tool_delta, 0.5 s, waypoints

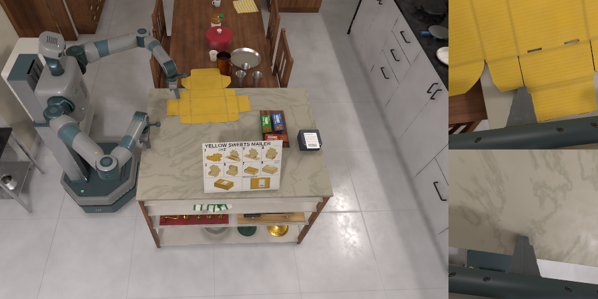R -405 1624 1154, 0 100 0, 4 0 -100, 0. L -262 1623 1569, 11 99 1, 3 1 -100, 0. Base. Camera 1637, 3 82 57, 100 -3 0

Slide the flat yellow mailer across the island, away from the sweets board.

R490493499500500500501 L509502502499501500500 B500500500
